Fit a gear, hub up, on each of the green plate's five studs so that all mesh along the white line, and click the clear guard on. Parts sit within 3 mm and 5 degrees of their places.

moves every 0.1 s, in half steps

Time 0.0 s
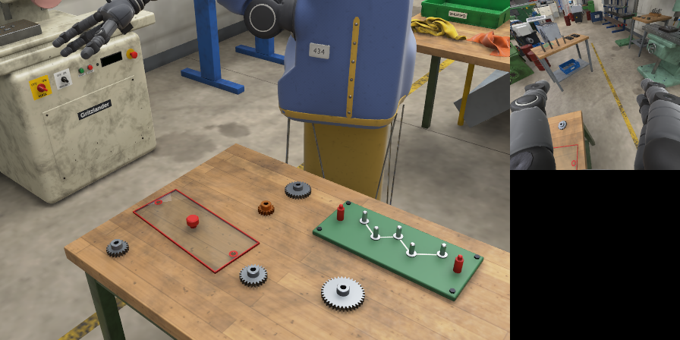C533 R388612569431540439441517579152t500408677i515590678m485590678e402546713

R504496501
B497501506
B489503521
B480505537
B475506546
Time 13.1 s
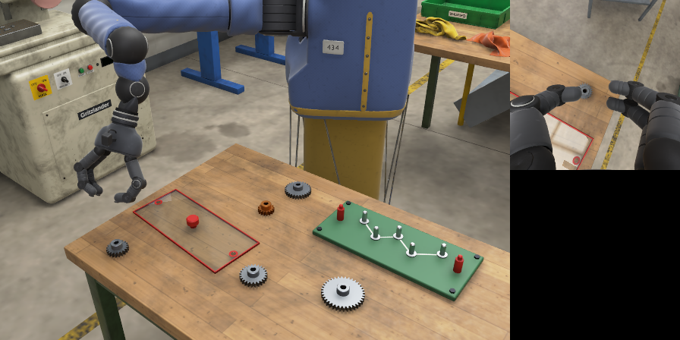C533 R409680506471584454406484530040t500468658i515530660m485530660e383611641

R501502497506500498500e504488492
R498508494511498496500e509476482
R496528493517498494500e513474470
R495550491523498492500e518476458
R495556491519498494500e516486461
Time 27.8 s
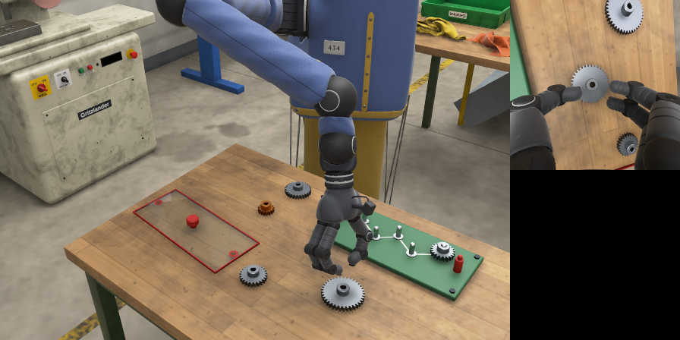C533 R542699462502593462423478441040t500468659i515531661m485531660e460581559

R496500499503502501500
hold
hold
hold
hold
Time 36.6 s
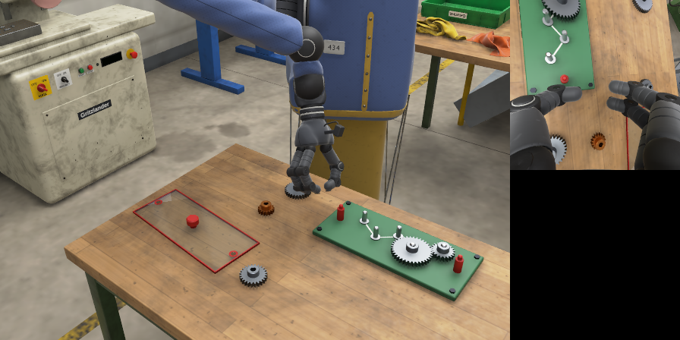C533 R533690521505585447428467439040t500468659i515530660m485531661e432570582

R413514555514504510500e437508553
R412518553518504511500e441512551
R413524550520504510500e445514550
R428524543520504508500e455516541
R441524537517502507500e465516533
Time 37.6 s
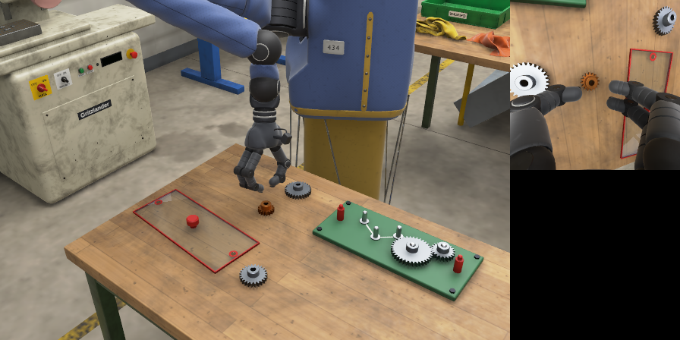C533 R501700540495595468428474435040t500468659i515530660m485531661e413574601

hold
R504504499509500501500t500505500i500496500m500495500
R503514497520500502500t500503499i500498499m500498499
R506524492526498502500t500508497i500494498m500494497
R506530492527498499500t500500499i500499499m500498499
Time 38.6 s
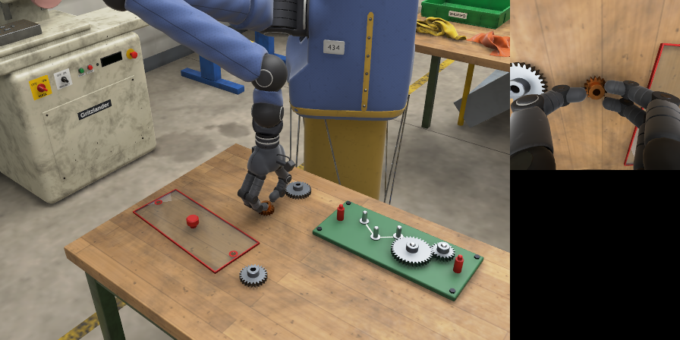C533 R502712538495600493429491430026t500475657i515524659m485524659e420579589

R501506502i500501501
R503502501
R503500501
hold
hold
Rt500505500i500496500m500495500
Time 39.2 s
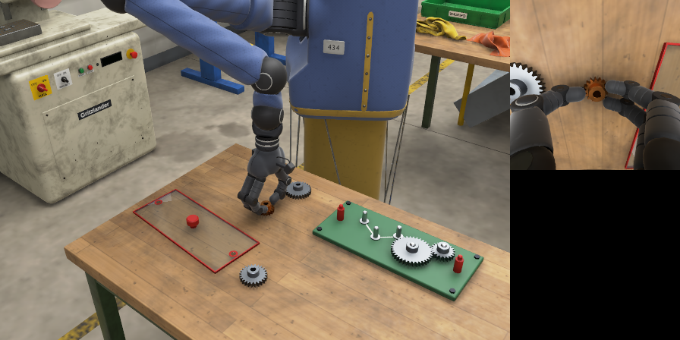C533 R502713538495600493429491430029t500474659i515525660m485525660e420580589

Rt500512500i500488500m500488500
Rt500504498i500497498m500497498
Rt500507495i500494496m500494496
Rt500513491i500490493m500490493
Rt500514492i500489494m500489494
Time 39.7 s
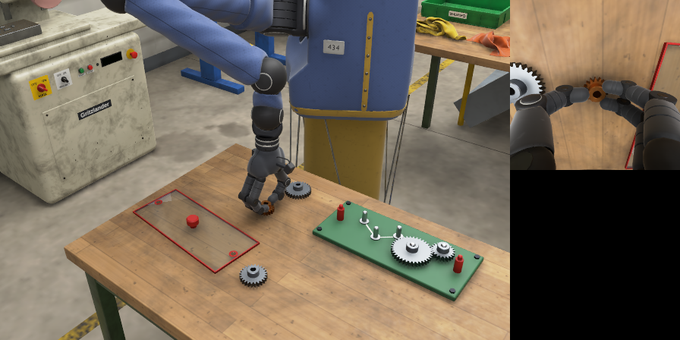C533 R502714538495600493429491430017t500480657i515520659m485519659e420580589

R503494501t500515492i500487494m500487494
R503486501i500486494
R503478501t500515492
R503466501
R504454501
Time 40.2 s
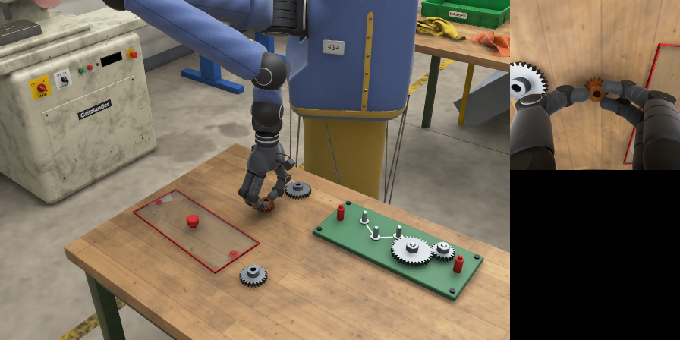C533 R502710538495600492429491430017t500480658i515520660m485519660e419578590

R523446492
R546446485501498502500e536468482
R571450472e557462464
R587458464500496500500e569470454
R595468462500496500500e575480447
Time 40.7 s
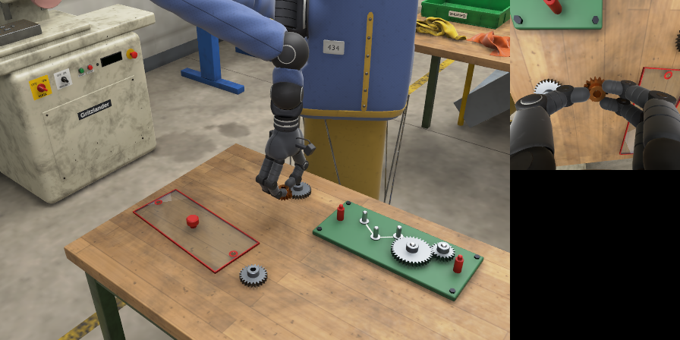C533 R516697532495600492430491429016t500480658i515520660m485519660e431569584

R595476464500496500500e577488447
R599484463500496500500e580496444
R599490461500496500500e581498445
R599494461499496498500e582502449
R599496461497496499500e582504454
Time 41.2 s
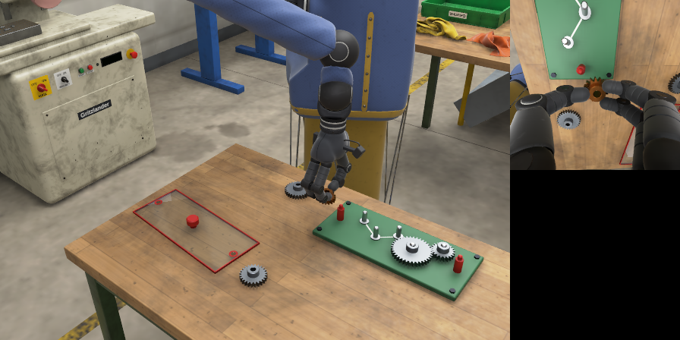C533 R542693520495600493433491426016t500480658i515520660m485519660e455566568

R599498463497496499500e584508455
R601500462497496499500e587512456
R599504461498496501500e590514459
R597508461500496500500e588518462
R587512469499496498500e576522468
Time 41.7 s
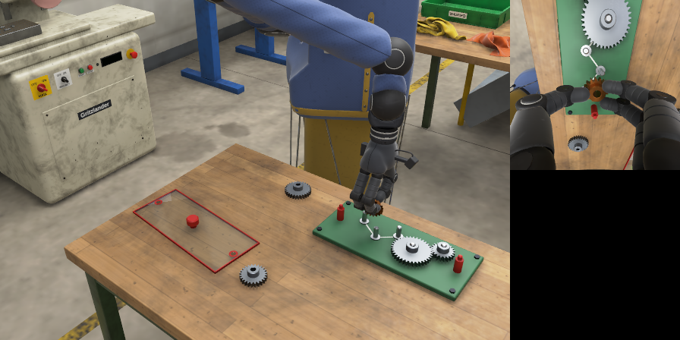C533 R569695509495600493436491424016t500480658i515520660m485519660e481568556

R571514474
R551514481
R534512489
R518506496
hold
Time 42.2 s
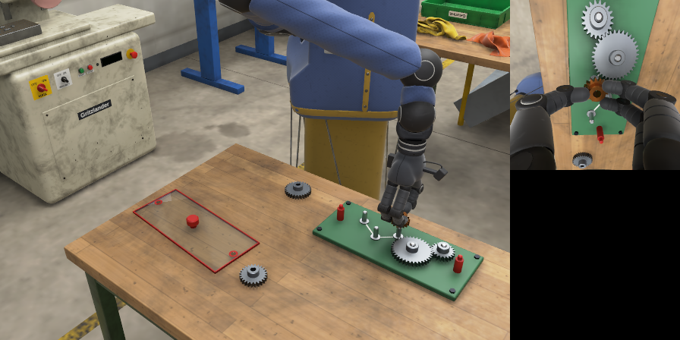C533 R582699504495600493437492423016t500480658i515520660m485519660e493572551

R503496501
R503496501498498501500
R503498501
R503498501500500500500
R501502502500502500500
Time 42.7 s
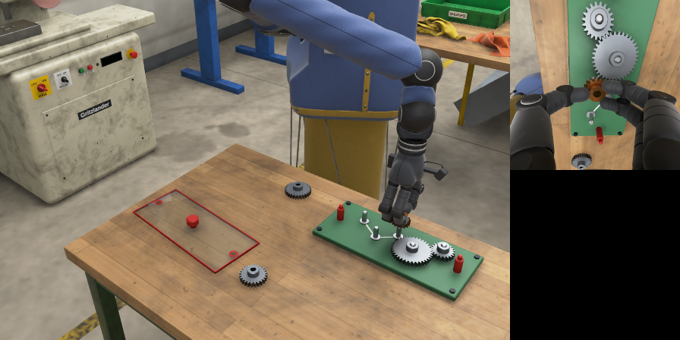C533 R582699504496600492437491423016t500480658i515520660m485519660e493572551

R499508503500504500500
R501512502
R503512501
R503514501
R503516501
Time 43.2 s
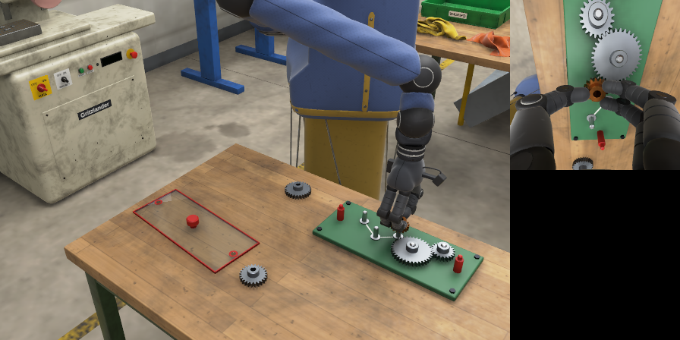C533 R582703504496600492436491424016t500480658i515520660m485519660e493575550

R501518502
R503518501
R503516501
R503514501
R503512501
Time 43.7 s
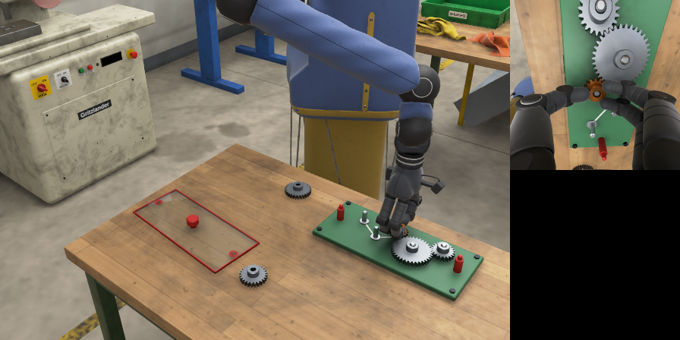C533 R582708504495600492436491424016t500480658i515520660m485519660e493578549

R503506501
R503502501
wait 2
Rt500508496i500492496m500493497
R503498501t500501500i500499500m500499500
R503494501t500498500i500501500m500502500
R503486501t500497500i500503500m500503500
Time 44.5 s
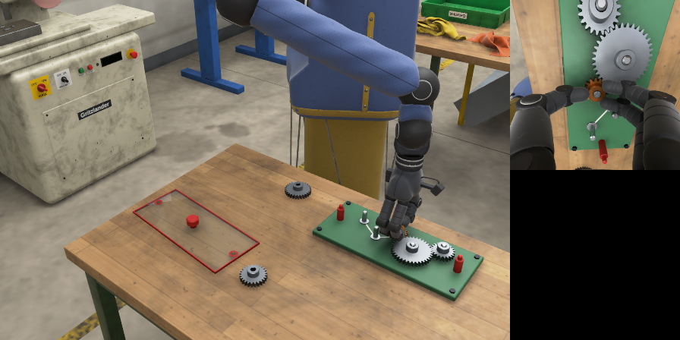C533 R582709504496600492436491424018t500479658i515521660m485519660e493579548

R501476502t500496500i500504500m500504500
R501466502t500492500i500508500m500508500
R496452508495500497500t500491501i500508500m500509500
R489446516488500496500t500493500
R476450529480500492500
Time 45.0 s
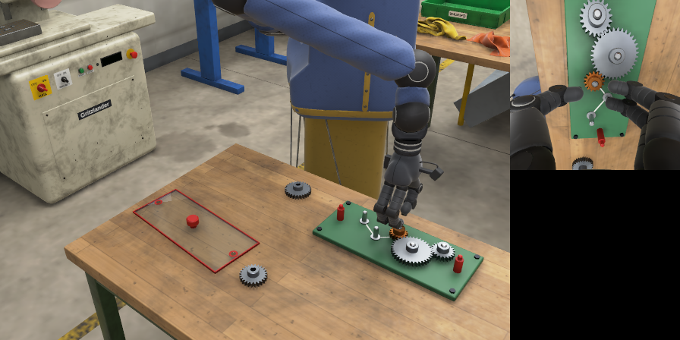C533 R580699505497599487436489424038t500469659i515530660m485529660e488572552

R466458537472500486500
R461470542467500484500e403482539
R460480545468500486500
R451484556472500486500
R438486567479500488500
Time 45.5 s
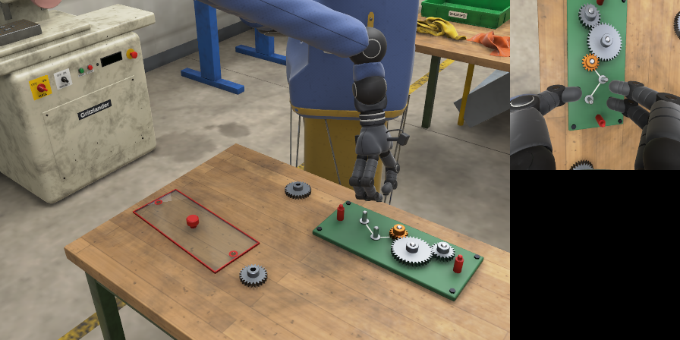C533 R569692516510591460434476429040t500468658i515531660m485530660e463567563

R431486570e413492550
R429490572505500503500e431488546
R429494572518502509500e443488542
R430498568525502513500e454488539
R430504568528502514500e461490534
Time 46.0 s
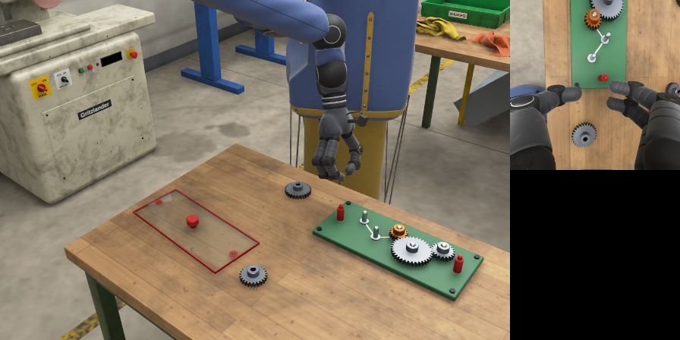C533 R549690536508593464434478429040t500468658i515531660m485530660e445563576

R430510568530504513500e461496530
R430518568528502514500e461506523
R432524567525502513500e461512522
R441526558522502509500e464516518
R453526549517502507500e467520513
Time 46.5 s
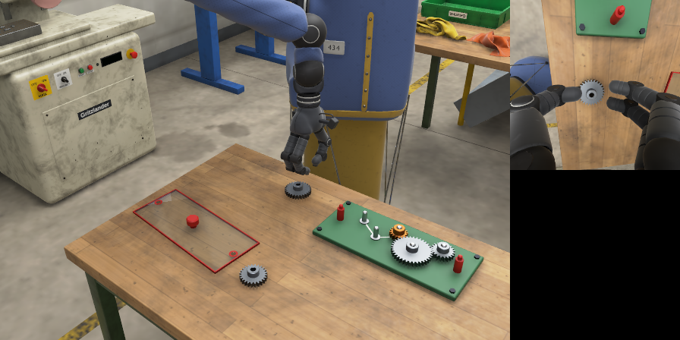C533 R529695555498599486433488426040t500468658i515531660m485530660e435564584

R466522537512502504500e474518511
R477516525508500504500
R488508515505500503500
hold
hold
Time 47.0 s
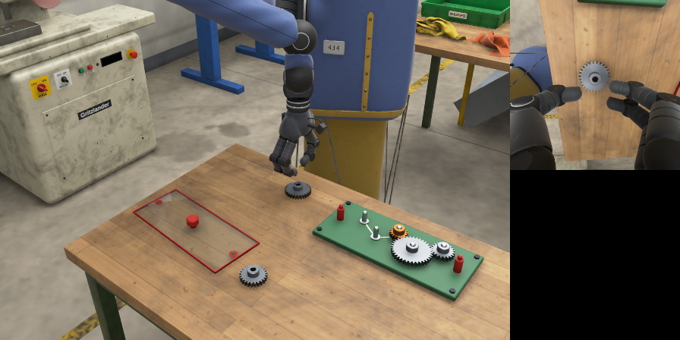C533 R523700560496600492433492426040t500468658i515531660m485530660e431566586

hold
R506520498501498502500t500503500i500499500
R508540493501496502500t500507499i500496499m500496499
R508548493t500505500i500497500m500497500
R507546496498498501500t500503499i500497499m500497499e506534475
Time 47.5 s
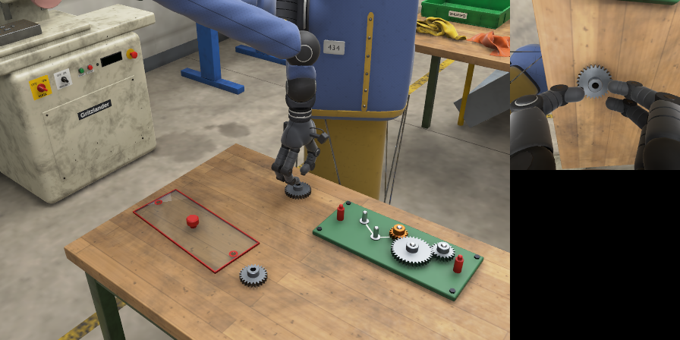C533 R524707559496600493434492425032t500473658i515528660m485528660e433572580

R504534501t500508496i500492497m500493497e503524484
R503522503t500499500i500499500m500499500
R501512504t500503499i500495499m500495499
R501506502t500496503i500502502m500501502
R503502501
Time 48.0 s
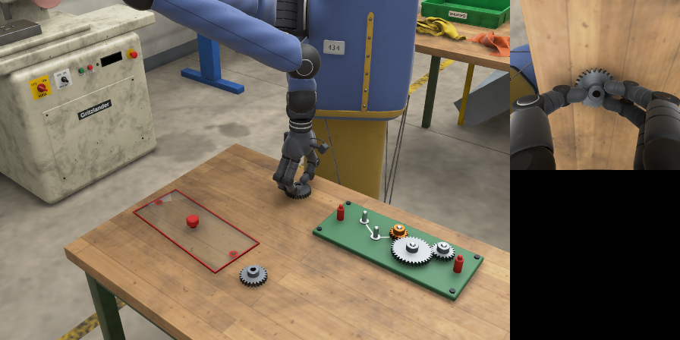C533 R524714559496600492435491425025t500476657i515523659m485523659e434576577

hold
Rt500498501
Rt500498501
Rt500504501i500496500m500496500
Rt500511501i500488500m500488500
Rt500501500i500499500m500499500
Rt500504497i500496498m500496498
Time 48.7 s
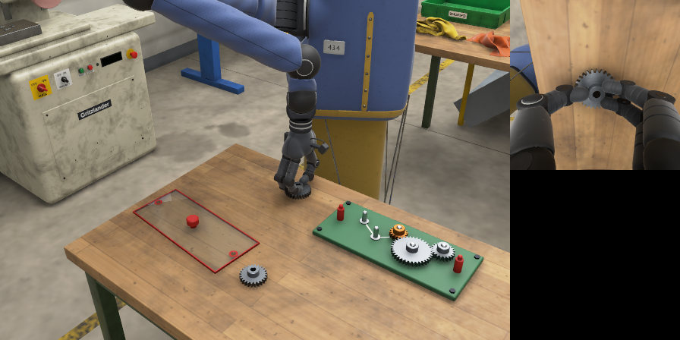C533 R524714559496600492435491425018t500479659i515520661m485520661e434576577

Rt500510493i500493494m500492494
Rt500515491i500488493m500488493
Rt500514493i500490495
R503488501t500515492i500487494m500487494
R503478501
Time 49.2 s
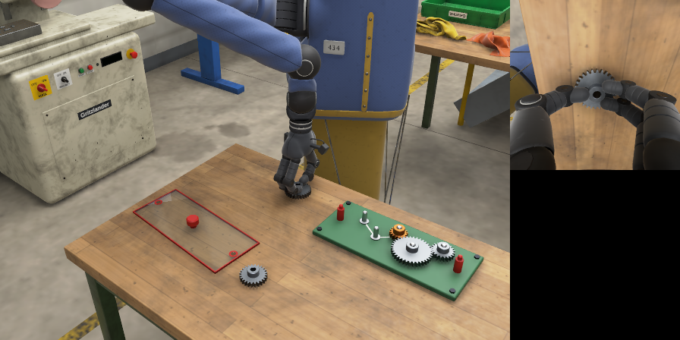C533 R524713559496600492435491425017t500480657i515520659m485520659e434576577

R503464501t500515492
R504452501
R513442487e502464518
R527438472e516460509
R541436452e532462500
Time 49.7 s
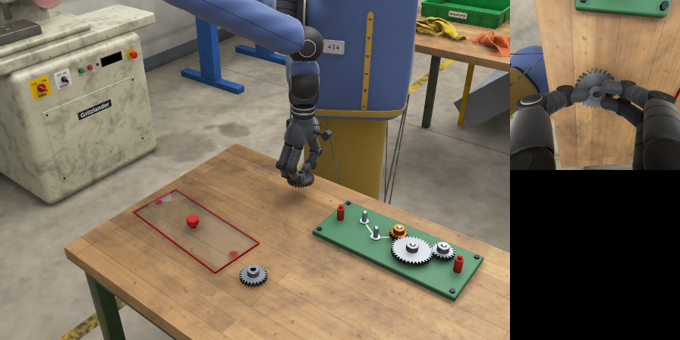C533 R527701556496600492435491425017t500481658i515520660m485520660e436567581

R551442439e542470488
R561454429500498500500e551478477
R565468423e561486467
R564480421
R565488423498498501500
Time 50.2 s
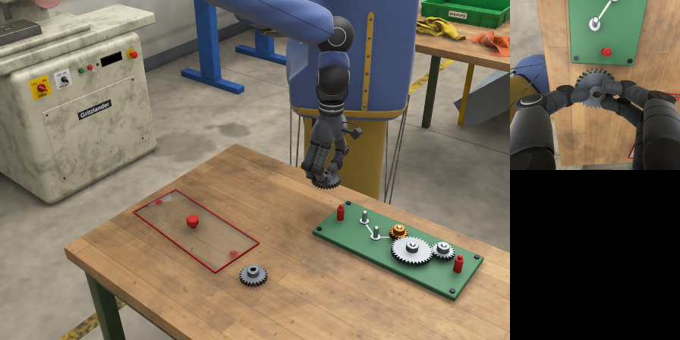C533 R543691535496600493435492424017t500481658i515520660m485520660e452561573

R567496423
R568500420
R564508421
R563514424e571522459
R554522435e560524465
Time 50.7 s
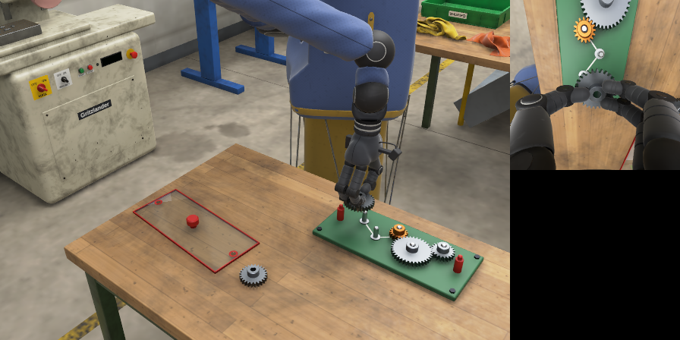C533 R560693513495600493436492424017t500481658i515520660m485520660e472565561

R544526449497498499500e551528470
R532524464
R520520478
R510510492
R504500499
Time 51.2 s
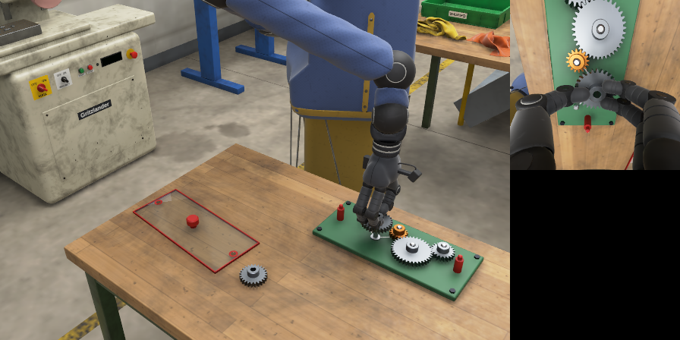C533 R568700504496600493437492423017t500481658i515520660m485520660e481570555

R503494501498500501500
hold
R503496503
R501502504
R501506504500502500500
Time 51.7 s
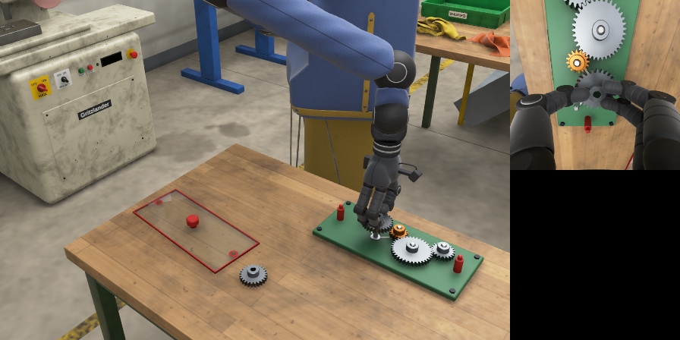C533 R568700504496600492437491423017t500481658i515520660m485520660e482570555

R501508502
R503508501
R503512503
R503516503
R501518502
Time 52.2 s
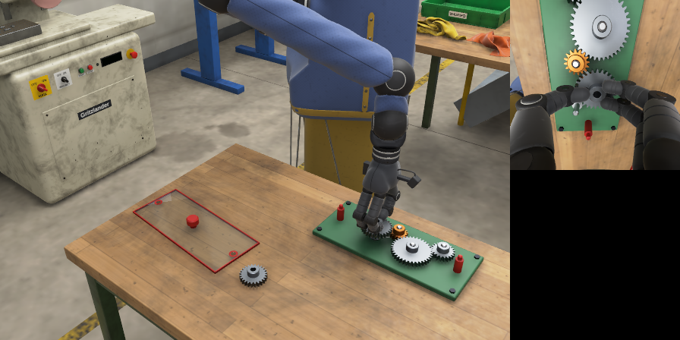C533 R568704504496600492436491424017t500481658i515520660m485520660e482573553

R501516502
R503514501
R503512501
R503508503
R501504504
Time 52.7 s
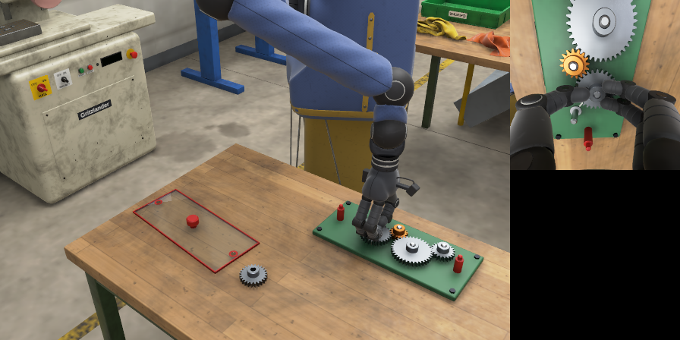C533 R568709504496600492436491424017t500481658i515520660m485520660e482576552

hold
R503500501
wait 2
Rt500507497i500493497m500493497
R503498501t500501500i500499500m500499500
R503494501t500498500i500501500m500501500
R503488501t500497500i500503500m500503500
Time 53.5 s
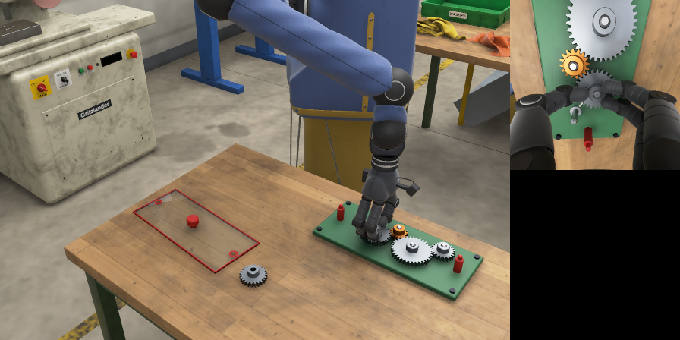C533 R568709504496600492436491424020t500479658i515521660m485521660e482576552

R503476501t500496500i500504500m500504500
R501464502498500501500t500492500i500508500m500508500
R494452500494500500500t500491501i500508500m500508500
R484446497488502496500t500493500
R470450493478502492500
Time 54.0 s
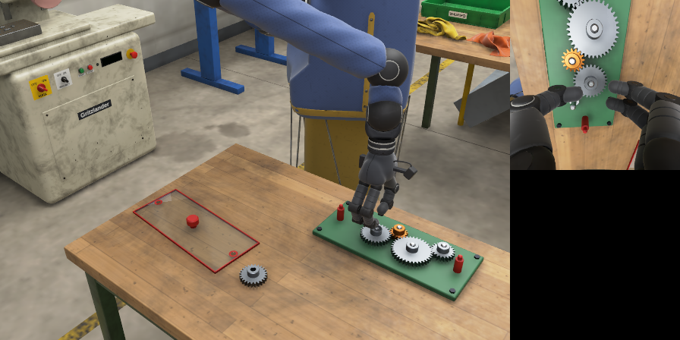C533 R565698503498599485435487425038t500469658i515530660m485530660e477570556

R460460492470502491500e424480536
R454470490465502489500e418484540
R452480489465504489500e413500537
R442486484465504489500e409516537
R427488478465506491500
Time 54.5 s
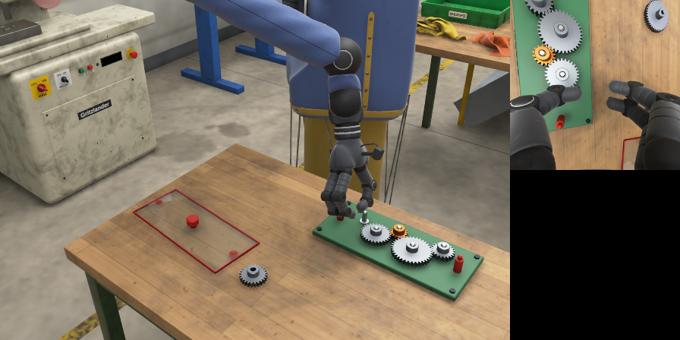C533 R550692498506588454431470434040t500468658i515530660m485530660e455567567

R413488474470508493500
R406492470477510495500
R403496467485510499500e422526543
R404498467492510503500e436518541
R406502464501510504500e448518534
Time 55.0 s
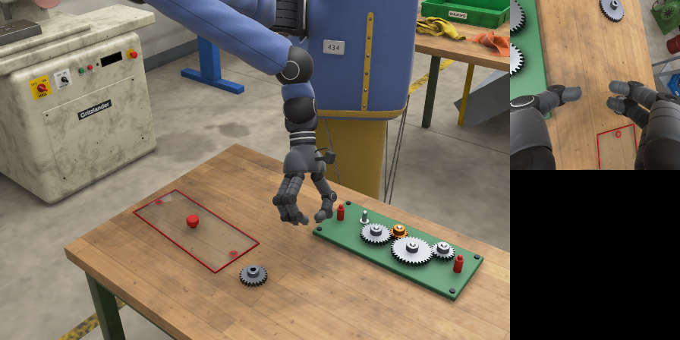C533 R523690489503581441425462445040t500468658i515530660m485530660e434572579

R403510463508512504500e456520527
R406518464516510503500e470518516
R408524465521510506500
R422526469523508505500
R439526476523506505500
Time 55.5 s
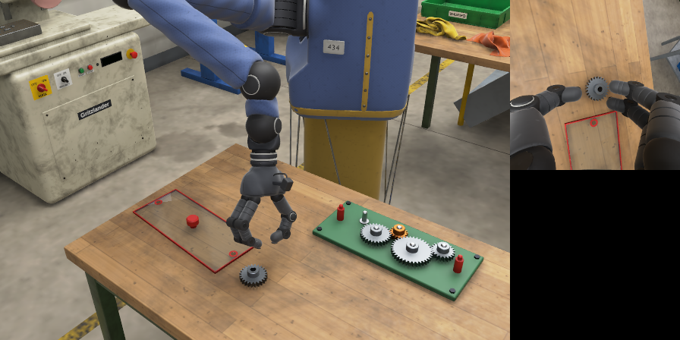C533 R498697479496590456422470446040t500468658i515530660m485530660e427576583

R456518483520504504500
R473512488513504502500
R488504496507502502500
R498498501
hold
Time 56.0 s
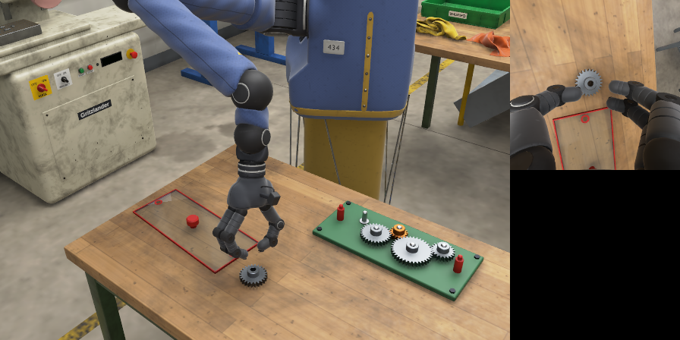C533 R493700477494593465421474445040t500468658i515530660m485530660e428578581

hold
R504506499509500501500t500505500i500496500m500496500
R505516496522500501500i500498499m500498499
R506524492528500501500t500509498i500494498m500494498
R506528492530500501500t500500499i500499500m500499500
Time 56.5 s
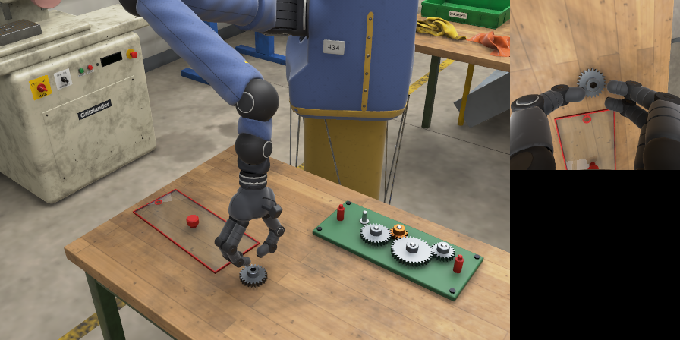C533 R493705476494598480421483441029t500475657i515526659m485526659e435579575

R507534496528500501500t500504498i500495499m500495499
R506534498520498502500t500498501i500500501m500500501
R503528501511498501500t500502500i500497500m500497500
R501520502t500498502i500501501m500501501
R501512502
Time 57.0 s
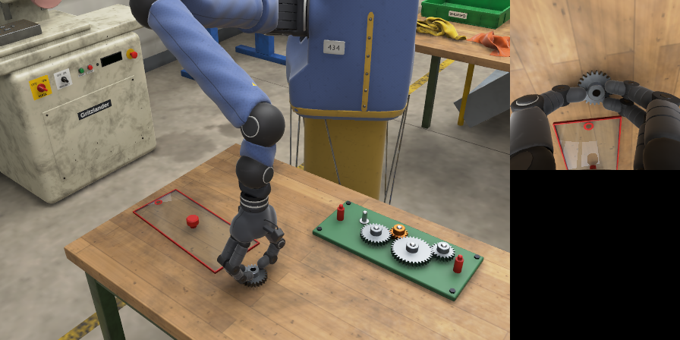C533 R494713476494600493421491439027t500474658i515524660m485524660e443584567

R503506501
R503502501
Rt500498501
hold
Rt500497502
Rt500502501i500496500m500496500
Rt500511501i500488500m500488500
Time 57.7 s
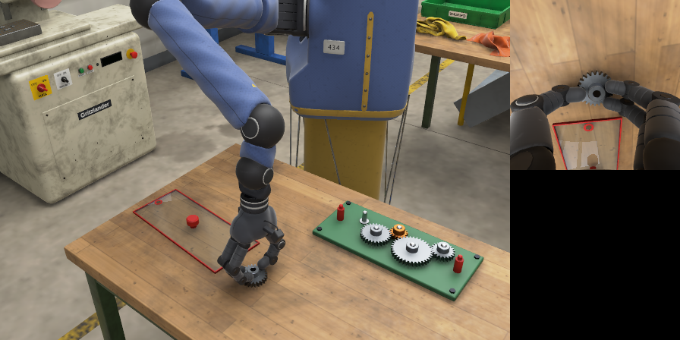C533 R494713476494600493422491439025t500475658i515523660m485523660e443585567

hold
R503502501t500499500i500499499m500500499
Rt500504496i500495495m500496496
Rt500510492i500490492m500491493
Rt500512493i500488493m500490494
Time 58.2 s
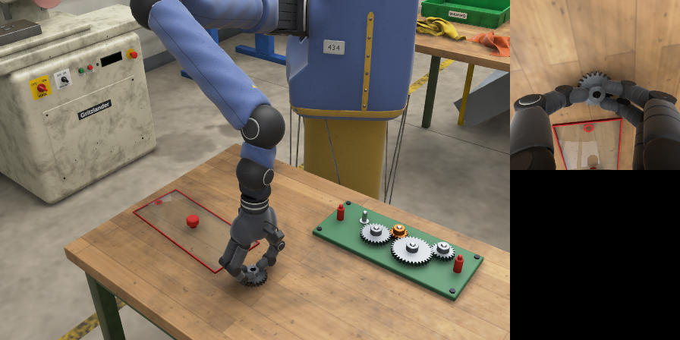C533 R494714476494600493421491439017t500480656i515520659m485519659e443585567

R503490501t500514493i500486494m500487494
R503480501
R503464501t500515493e504482505
R506450504
R519440513
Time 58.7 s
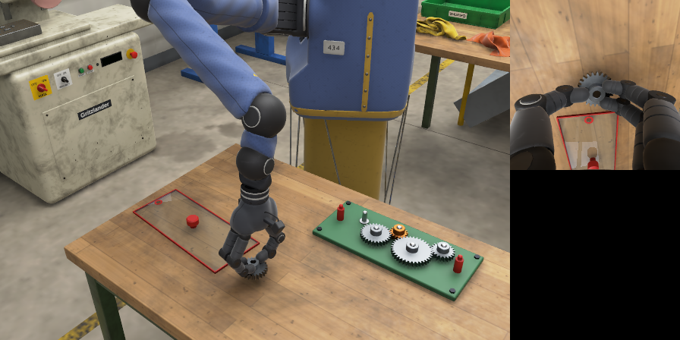C533 R495706476494600493421491439017t500480657i515520660m485519660e443580568

R535438522
R556438534
R572442545
R581454553500498500500
R585468554
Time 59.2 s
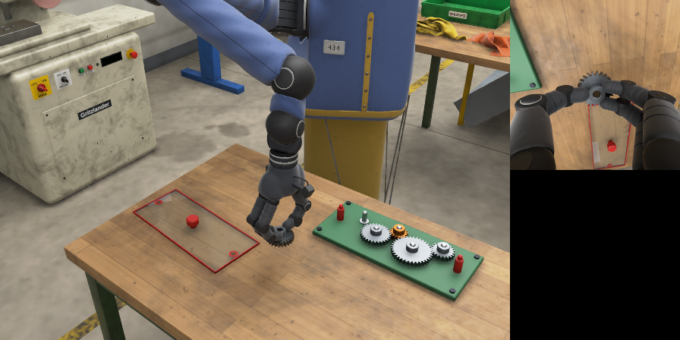C533 R512693487494599492422490438017t500480657i515520660m485519660e446571571

R589478557502498499500e530484490
R591484558e535486486
R591490558502498499500e535492484
R589496557
R591500558502498499500
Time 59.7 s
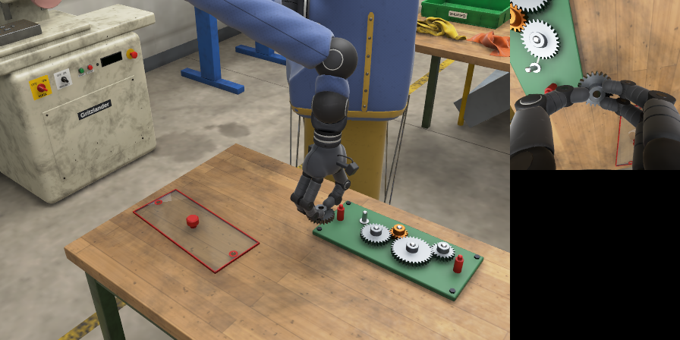C533 R536691503494599492423490437017t500480657i515520660m485519660e455567567

R589504559
R589508557502498499500
R586514555
R575520549499498498500e545510477
R560522539
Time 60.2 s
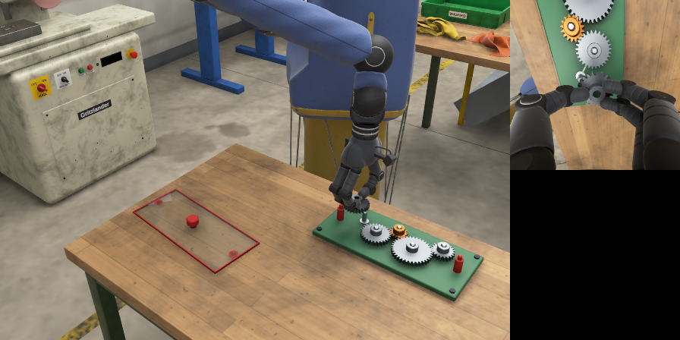C533 R559696516494599492424490436017t500480657i515520660m485519660e469568560

R543522528
R530520520
R515510512
hold
hold
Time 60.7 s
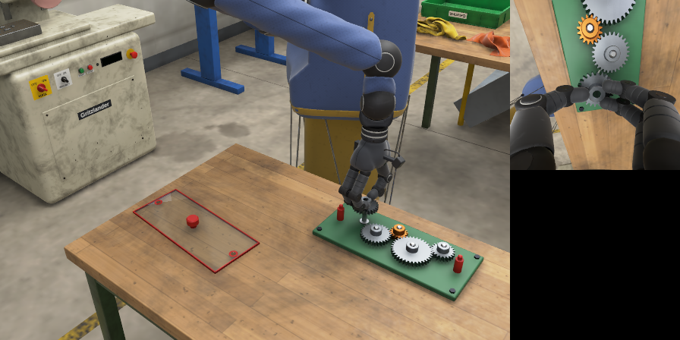C533 R564700520494600492424491436017t500480657i515520660m485519660e473570557

R503496501
hold
R502502499500498500500
R502506499
R502510499
